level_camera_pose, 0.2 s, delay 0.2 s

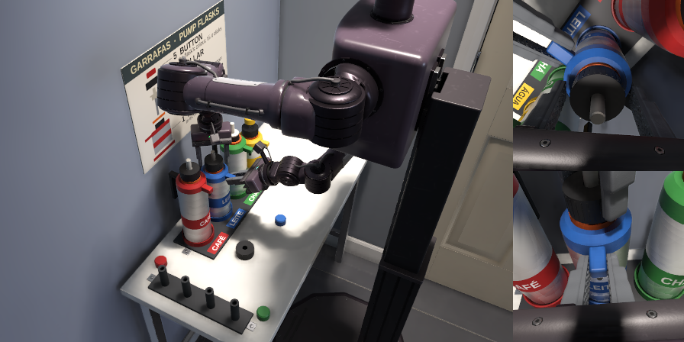R -72 934 1002, -78 49 39, 44 0 90, 17. L -128 883 1027, 0 100 0, -99 0 -14, 66. Base. Camera 1111, 0 67 74, 100 0 0
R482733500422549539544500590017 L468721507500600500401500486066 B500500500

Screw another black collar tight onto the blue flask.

R482733500422548539545500590000 L468721507500600500442500418066
